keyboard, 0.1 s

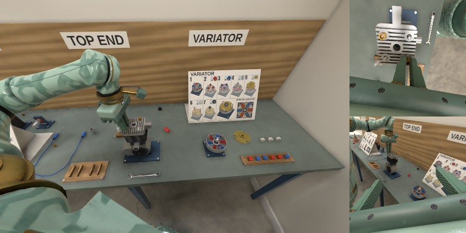R 332 210 73, -77 12 63, 56 -36 75, 110. L -182 337 295, 0 100 0, -9 0 -100, 9. Base. Camera 562, 0 70 71, 100 0 0

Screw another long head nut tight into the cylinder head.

L> x9
